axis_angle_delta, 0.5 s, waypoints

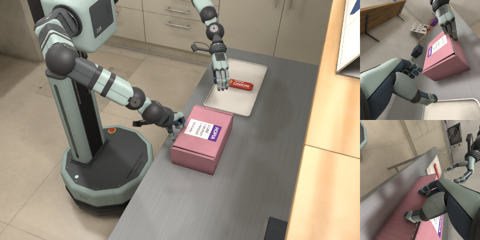R 549 -257 884, 30 1 -95, -1 100 1, 36, tips 13 7 106, 13 73 107, 5 37 55, -9 35 50. L 616 -26 950, 16 -27 -95, -48 82 -32, 62, tips 13 -2 105, 18 -76 105, 3 -77 105, -11 -77 102. Base. Camera 893 -1061 1779, -28 67 -69, 93 38 -1

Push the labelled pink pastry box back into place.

right position: 0.1 0.1 0.0; rotation: -0.77 -0.13 -0.62 0.1; gripper: 4.5; thumb: 0.0 -0.7 -0.1; index: 0.0 0.5 -0.1; middle: 0.0 0.0 0.5; ring: 0.0 0.0 0.4
left position: 0.0 0.0 0.0; rotation: -0.52 -0.67 -0.53 0.2; gripper: 6.2; thumb: 0.0 0.0 0.0; index: 0.0 0.0 0.0; middle: 0.0 0.0 0.0; ring: 0.0 0.0 0.0
base: 0.0 0.0 0.0
